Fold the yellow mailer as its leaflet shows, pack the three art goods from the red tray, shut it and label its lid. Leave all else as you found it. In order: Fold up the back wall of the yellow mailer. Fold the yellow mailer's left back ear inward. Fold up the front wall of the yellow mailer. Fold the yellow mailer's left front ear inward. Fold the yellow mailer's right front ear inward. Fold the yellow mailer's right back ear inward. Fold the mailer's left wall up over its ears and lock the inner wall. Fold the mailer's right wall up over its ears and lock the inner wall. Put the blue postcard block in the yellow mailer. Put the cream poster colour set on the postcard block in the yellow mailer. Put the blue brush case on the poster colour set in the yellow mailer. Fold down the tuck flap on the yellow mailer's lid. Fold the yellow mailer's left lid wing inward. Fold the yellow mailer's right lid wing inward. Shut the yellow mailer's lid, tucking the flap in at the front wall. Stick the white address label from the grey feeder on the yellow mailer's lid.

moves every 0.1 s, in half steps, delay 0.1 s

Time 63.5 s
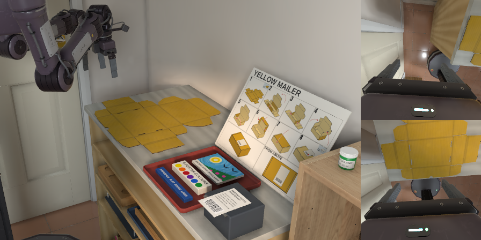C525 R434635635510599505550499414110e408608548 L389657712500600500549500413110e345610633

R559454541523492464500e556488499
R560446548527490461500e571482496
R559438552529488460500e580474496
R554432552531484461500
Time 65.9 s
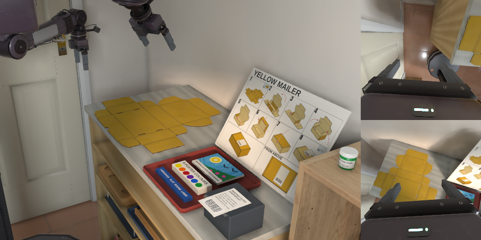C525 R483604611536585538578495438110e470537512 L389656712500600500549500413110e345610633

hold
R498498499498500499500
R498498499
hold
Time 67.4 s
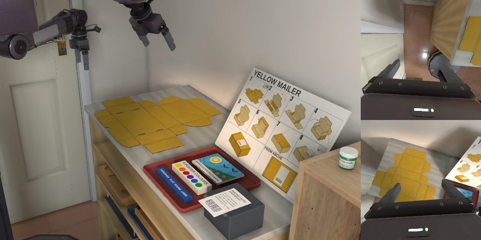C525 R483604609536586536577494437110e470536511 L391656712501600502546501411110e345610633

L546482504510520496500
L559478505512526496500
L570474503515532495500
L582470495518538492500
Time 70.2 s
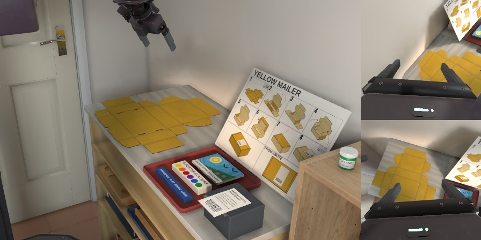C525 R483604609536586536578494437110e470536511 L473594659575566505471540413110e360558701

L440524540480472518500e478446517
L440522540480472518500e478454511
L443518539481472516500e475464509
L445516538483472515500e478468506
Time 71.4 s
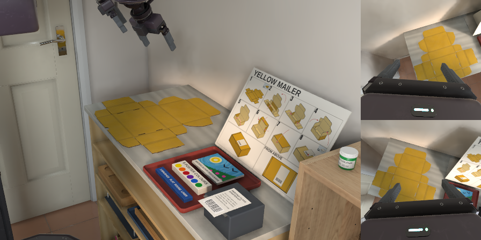C525 R483604609536586536578494437110e470536511 L444604679550586512514506401110e345537706

L497498497500500500500
L499498497
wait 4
L497496497
hold
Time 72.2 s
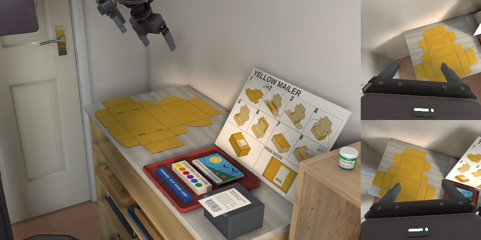C525 R483604609536586536578494437110e470536511 L444604679550586512515506401110e345537706

hold
hold
R506526502497508507500 L513526490495492507500
R515556506493516517500 L528556483488484513500
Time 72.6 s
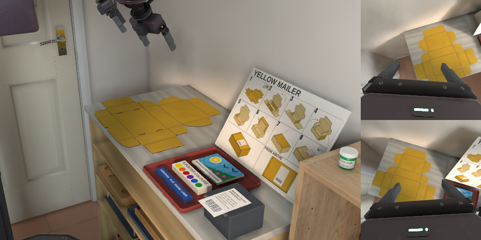C525 R484606610535587535576495435110e470537513 L445606678548587512517505402110e348537706

R524582510493522523500 L544580477484478519500
R530594512491526527500e508530555 L549592475482474523500
R528598511489528528500e507532563 L551598471481474525500
R524594510489528528500e502536568 L547594470482474523500
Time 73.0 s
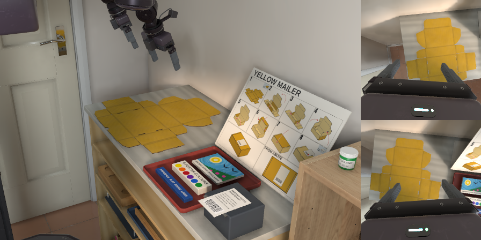C525 R489623612525594524565503424110e472542521 L454623674533594508532497405110e364542703

R519580508490524524500 L537580474485476520500
R514558508493520517500 L528560479489482515500
R506532502496510509500 L513532488493490506500
L502508496497496501500
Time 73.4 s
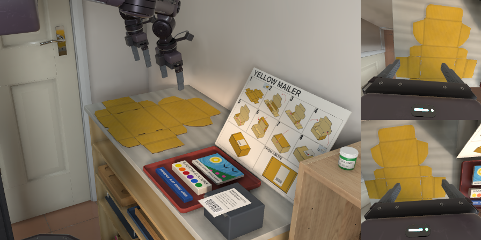C525 R494640614512598515550507414110e472549533 L463640669518598503547493412110e382550693

hold
hold
hold
R500500500
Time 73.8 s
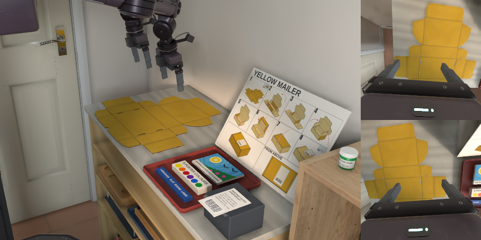C525 R494640614511598515550507414110e472550534 L462640669519598502548493413110e383551693

L500500500
L499500502
hold
L496498498
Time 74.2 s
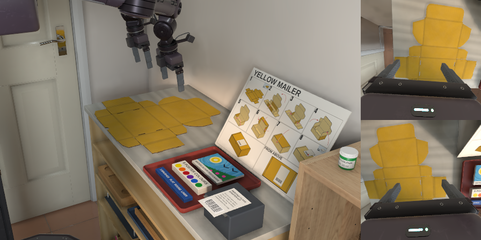C525 R494640614511598515550507414110e472550534 L463640669518598502548493413110e383551692

hold
hold
R498502499 L498502499
R498512499e500512506 L498512499e508512497
R496524498e500528504 L496526498e508526497
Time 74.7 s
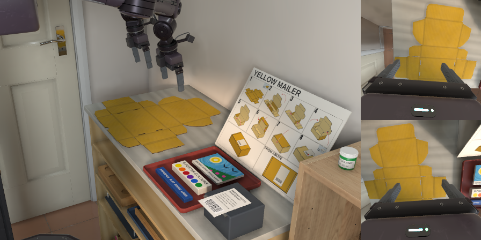C525 R494640614511598515550507414110e472550535 L463640669519598502548493413110e383551692

R496536498e500540504 L498536499e506540496
R498546499e500546506 L500544500e506546496
R498554499e499550508 L498552499e507550494
R499550497e500548506 L496548498e506548496
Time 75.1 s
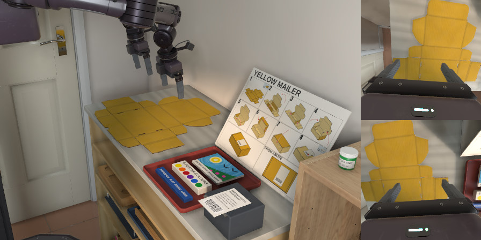C525 R494649614511598515550507414110e472558535 L463649669518598502548493413110e383559692

R499544497e498546504 L496544498e506546496
R498538499e500544504 L498540499e506544496
R496540498e500544504 L498540499e506544496
R496540498e500544504 L499540497e506546496
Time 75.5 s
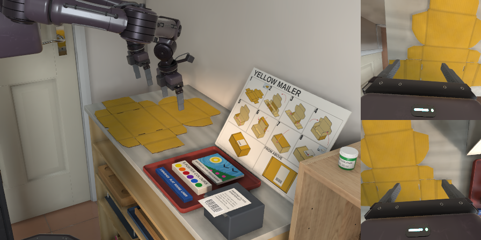C525 R494661614511598515550507414110e472571535 L463661669518598502548493413110e383571692

R499542497e500546504 L498542499e506546496
R499542497e500544504 L498542499e506546496
R498538499e500542504 L498536499e503544497
R498526499e500536504 L496526498e503536497
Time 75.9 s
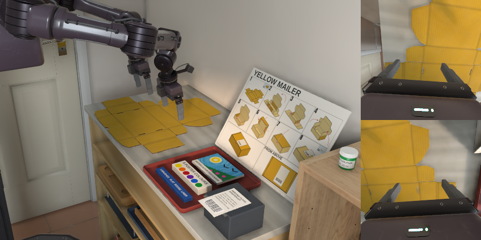C525 R494669614511598515550507414110e472578535 L463669669518598502548493413110e383579692

R498512499e500522504 L496512498e505520498
Re500508506
hold
L498500499
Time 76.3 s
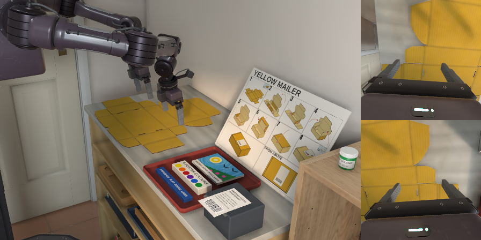C525 R494673614511598515550507414110e472583534 L463673669519598502548493413110e383583693

hold
hold
R496518500 L496518498
R495546502 L493546501
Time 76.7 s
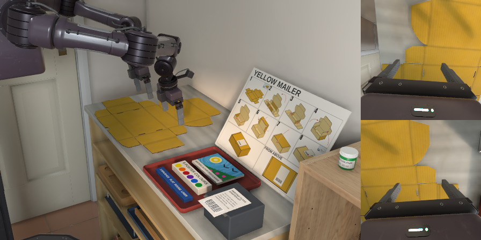C525 R494673614511598515550507414110e472584535 L463673669519598502548493413110e383584692

R495558502 L495558502
R497552501 L497552501
R496532500 L495534496
R489512500 L496512490
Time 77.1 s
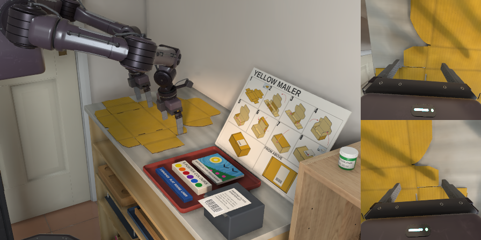C525 R493684615511598514550507414110e470588537 L462684670518598502548493413110e384589691

R470504505 L478504491
R444504510502500501500e498504504 L453504494
R430502512 L436504504
R423502514 L429504510
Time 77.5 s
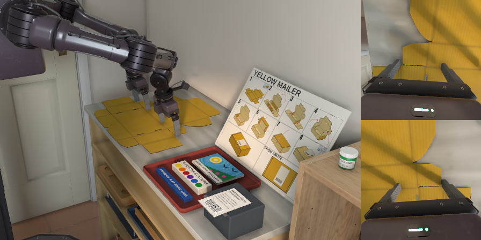C525 R489685616513598514551505414110e470589537 L459685669519598503547494412110e381589692

R443498513 L444500510497498501500
R474494506 L474496506
R489476500 L501478509486500497500
R483454495 L512454518469504487500e456480523
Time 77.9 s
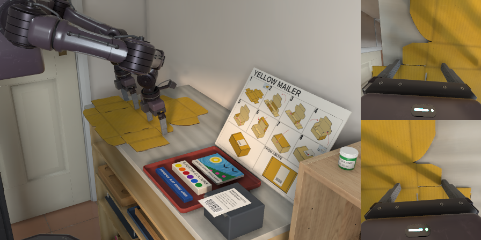C525 R478685618513598514551506414110e470590538 L448685671519598503548494412110e372589697

R450456495506492496500 L513444527454506479500e435480527
R412478494512480486500 L513444531444504473500e433492520
R385498492517470479500 L511456531440502467500e443508511
R372504491521468476500 L510472523439498464500e457520504
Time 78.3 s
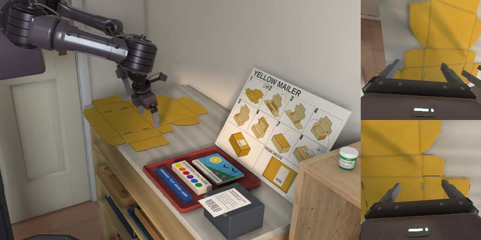C525 R468678617516597520557508418110e470588533 L452675676531591472542460418110e359586702

R367506491522466477500e493524486 L511482520438496466500e480534492
R367506491522466477500e492520499 L513484521440496467500
R374504492521468476500e496514516 L513484521443496466500
R380504492519470480500e499496549 L511484520444496468500
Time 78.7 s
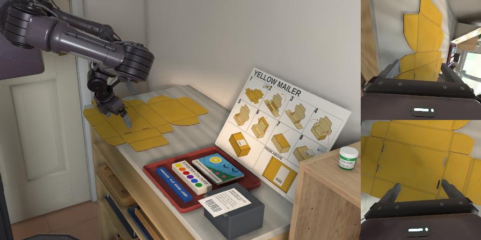C525 R439679616525588540577507436110e469593530 L454670682552558437528419448110e353592702

R395502492516474483500e504470597 L510484519444496468500
R419502493513480484500e496458626 L510484519446496469500
R440502495511484489500e484462619 L508486518452496474500e573556443
R469502496507492494500 L503490508472498484500e548536461
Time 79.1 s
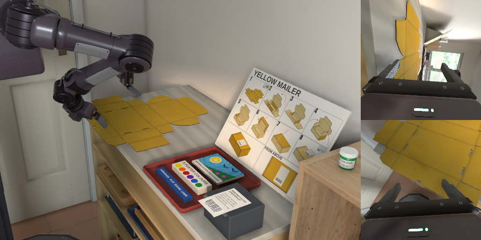C525 R416679615528579555588501453110e468589549 L457667688563514423507401487110e362604694

R491500496503498499500 L500494496491500494500
hold
hold
hold
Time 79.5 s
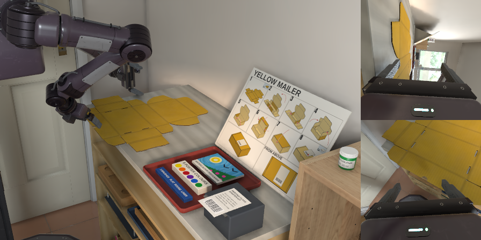C525 R412680614528576558590500457110e467586558 L458666689564500423500400500110e367608690

L498498499
L497496497
R501502498
hold
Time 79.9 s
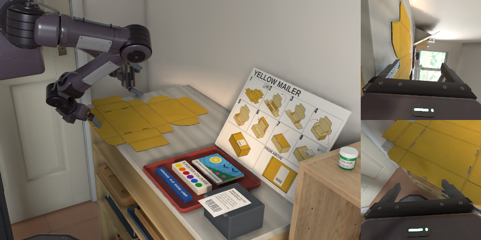C525 R412680615528577558590500457110e467587558 L458666689564500423500400500110e367608690

hold
L500498496
R501510498 L504498495500502500500
R503522499500502500500 L509496495
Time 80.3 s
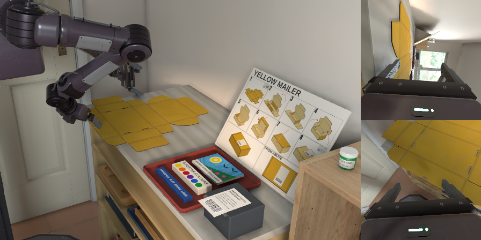C525 R413681615528576558590500457110e466587559 L458666689563500423500400500110e368608689

R503526499 L507496494
R501524498
R501518498
R501516498 L499498491500502500500
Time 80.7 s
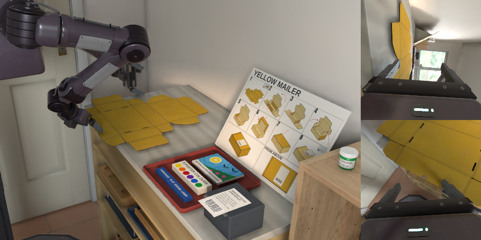C525 R413685615529576558590500456110e465588561 L459666688563500422500400500110e369609689

R501512498 L518498462500510500500
L536498428500518500500
L539496421500518500500
L531498435502514501500
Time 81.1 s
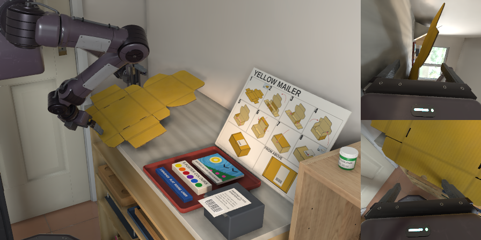C525 R413687615529576558590499456110e464588563 L464666679556500417500400500110e375609686

R497500497 L515496463502508501500
R497494497
R497478497
R504462502
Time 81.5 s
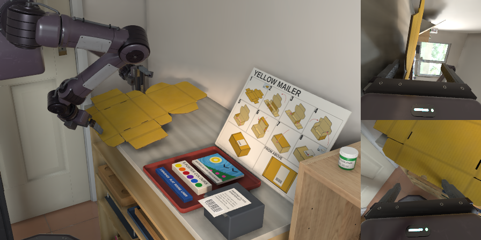C525 R413685615529577558590499456110e465588561 L467666673551501414500400500110e380609683

R535458521502504501500e526494431
R570462540502506501500e526498411
R592474550500508500500e521502418 L498498495
R600488556500508500500e509502447
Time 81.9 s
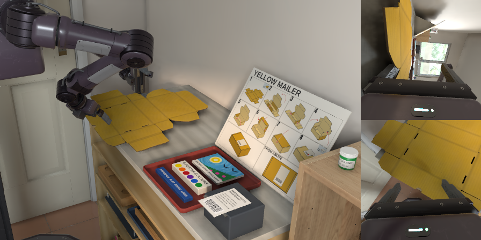C525 R426677623531576557588500452110e470588545 L467666673551501414500400499110e380609682

R596498556500508500500e504500476
R582506549500508500500e502498494
R549526529e498502510
R518542509e497506518
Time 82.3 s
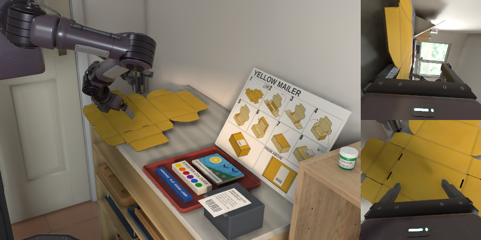C525 R444678633534577555585500448110e470588541 L467666673551501414500400500110e380609682

R503544499
R499534497
R497526497
hold
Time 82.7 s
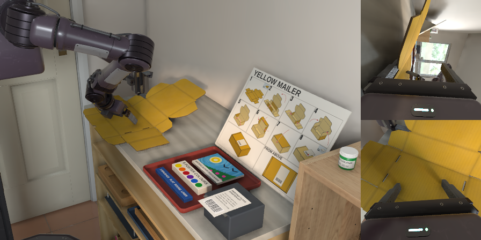C525 R445684634534575556585500448110e469590545 L467666672552501414500400499110e380609682

hold
R498522495 L484480487504504491500
L464464477514508482500
L452464470520508478500
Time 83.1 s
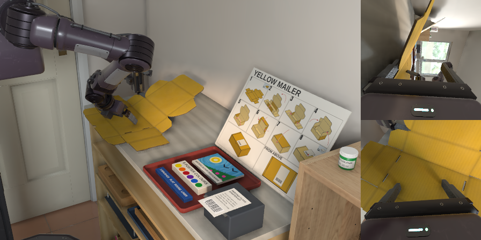C525 R445684634534575556585500448110e469590545 L464663671549502413493400493110e373606689

L449474466525506476500
L448484464528504473500
L446492463531504472500
L447500465531508472500
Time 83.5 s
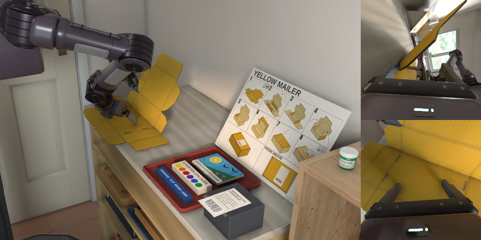C525 R444684634534575556585500448110e469590545 L456658665549509413473407475110e360602696

L449506466531508472500
L448512468533508472500
L450514469534510471500
L451520471532510470500
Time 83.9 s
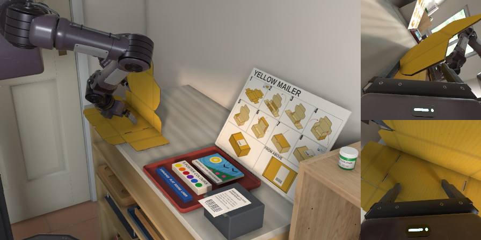C525 R444684634534575556585500448110e469590545 L446658658548518414450425456110e348596701

L449524471532510470500
L447532472530512469500
L452534476527512470500
L468524483518508483500
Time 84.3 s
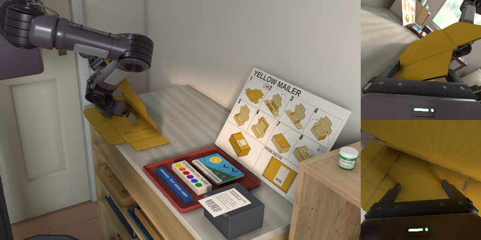C525 R444684634534575556585500448110e469590545 L436664653547526416431452446110e341592702

L490508494503502499500
L518486509485496520500
L541470521471490540500
L555468529462488545500
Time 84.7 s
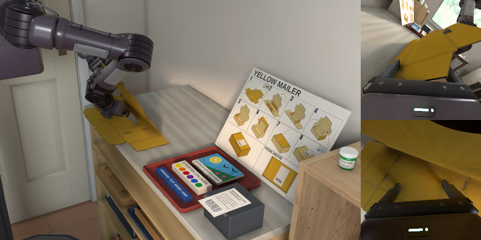C525 R444684634534575556585500448110e469590545 L437663653547525415433448447110e340592702

L558476532458488544500
L555486535458490544500
L553494535460492544500
L555502535459492542500
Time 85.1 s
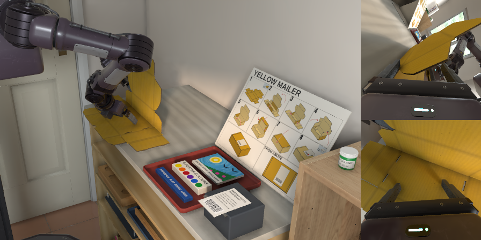C525 R444684634534575556585500448110e469590545 L449658661547515413460415464110e349597700

L555508535459492542500
L555520535465494544500
L554522533473496539500
L534514518486498524500
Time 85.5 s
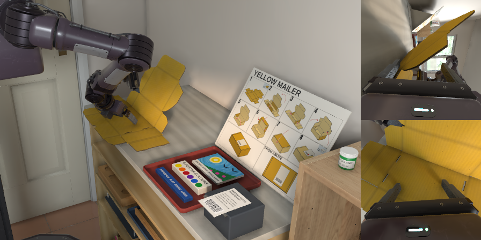C525 R444684634534575556585500448110e469590545 L461661669548505412492401490110e367604693

hold
hold
hold
hold
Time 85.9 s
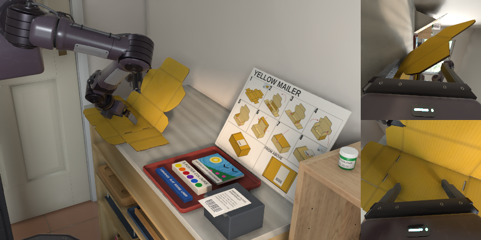C525 R444684634534575556585500448110e469590545 L464662670548505412500400494110e375604688

hold
L502502501
hold
hold
hold
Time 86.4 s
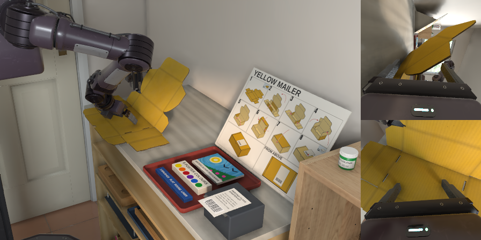C525 R444684634534575556585500448110e469590545 L464663670548505412499400494110e376605688

L479502520499500502500
L458506539500500504500
L450506549500498504500
L451502540500500504500
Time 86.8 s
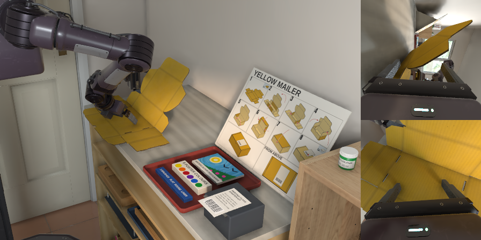C525 R444684634534575556585500448110e469590545 L459663676548507413502400493110e372603691

L450494512504500506500
L451484478509500506500
L458480455512500507500
L471480443514502508500
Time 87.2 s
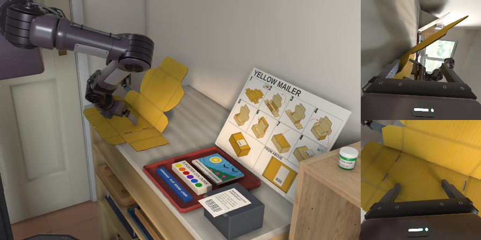C525 R444684634534575556585500448110e469590545 L449662678548511413505401490110e362600696

L491486438514502508500e450488512
L509492435512500507500
L526500435512500507500
L537506442510500508500
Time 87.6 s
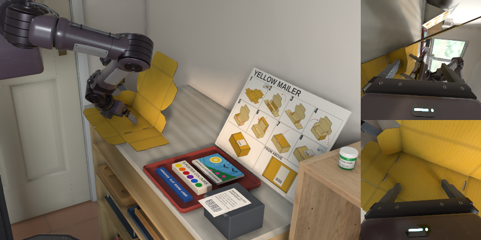C525 R444684634534575556585500448110e469589545 L447659663547525415511403478110e349598700

L544512451507500505500
L546516461506500502500
L531510476
L507502494
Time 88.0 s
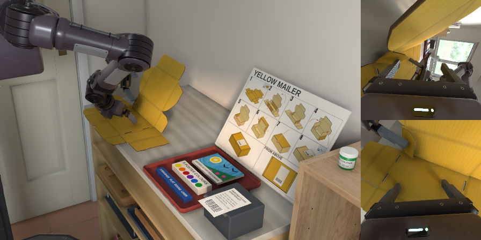C525 R444684634534575556585500448110e469590545 L455662654546531417515405473110e354601698

L477488519500500500500
L453478541
L438478568
R500520496494500504495 L430486575500498500460
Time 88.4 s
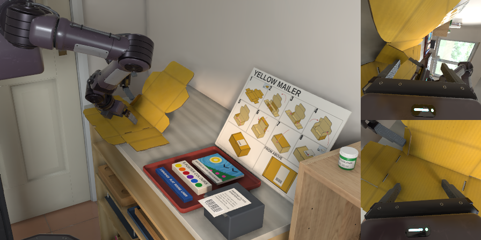C525 R444684634534575556585500448110e469590545 L450659659546531417515405472110e348597700

R510502497487508510500 L416502552503484503500e409468512
R522486498480518518487 L403516521506468507460
R536484497473528524500e488530508 L392524499508458507460
R540490492469534528487e485520537 L391524488510458506460
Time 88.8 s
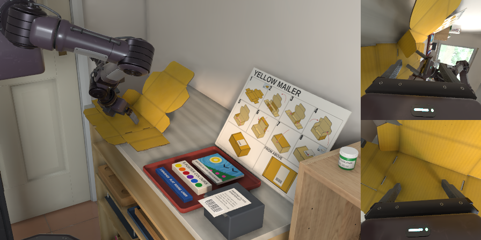C525 R447683634532582548582501443103e468593543 L434660670555535424521406472092e330592701

R538502492467534528500 L400530470508458507460
R535510495470532525500 L414534452506456507460
R522520498481520516500 L433536432505454504460
R510528497 L448536416503454503460
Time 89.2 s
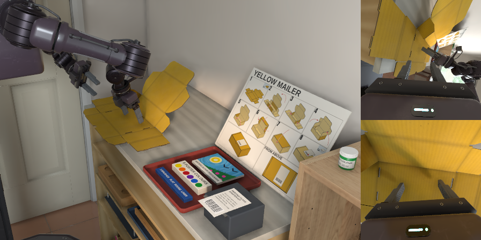C525 R455683633522595520565501424090e465597551 L411667664574543448535410476043e310577698

R500520496 L456536406501454503471
R500518494 L461538406501456503500
L467536417501462503500
L472530430501468503500
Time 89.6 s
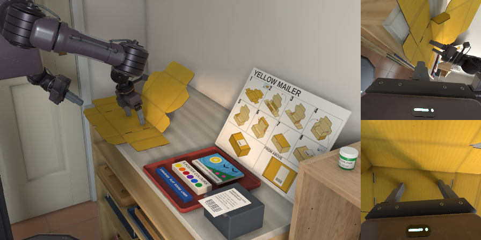C525 R457685633521596517562500422090e464597554 L400675645586546477544411489000e308586695

L484518459502480501500
L495506485
R500518496
hold
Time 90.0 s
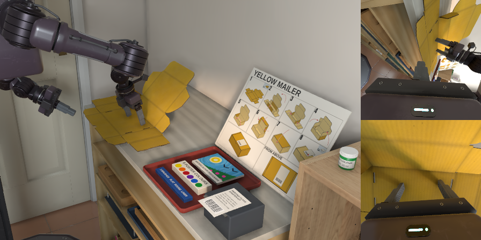C525 R457685633521596517562500422090e464597554 L396680635588547491546412495000e306598690

hold
hold
L503498499
L503496499
hold
